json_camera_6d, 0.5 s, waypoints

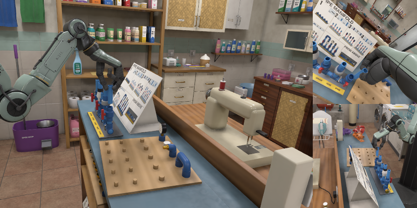R -196 -76 1022, -2 94 33, 91 -12 39, 11, tips 19 40 148, 31 69 150, 8 71 150, -13 52 67. Camera 500, 6 -95 -32
{"arm": {"position": [-0.196, -0.076, 1.022], "rotation": [-0.406, -0.309, 0.860, 0.914, -0.119, 0.389], "gripper": 0.011, "thumb": [0.019, 0.040, 0.148], "index": [0.031, 0.069, 0.150], "middle": [0.008, 0.071, 0.150], "ring": [-0.013, 0.052, 0.067]}}

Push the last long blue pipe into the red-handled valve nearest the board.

{"arm": {"position": [-0.201, -0.077, 1.034], "rotation": [-0.410, -0.313, 0.856, 0.912, -0.120, 0.393], "gripper": 0.000, "thumb": [0.021, 0.059, 0.142], "index": [0.029, 0.059, 0.147], "middle": [0.008, 0.062, 0.146], "ring": [-0.013, 0.052, 0.067]}}
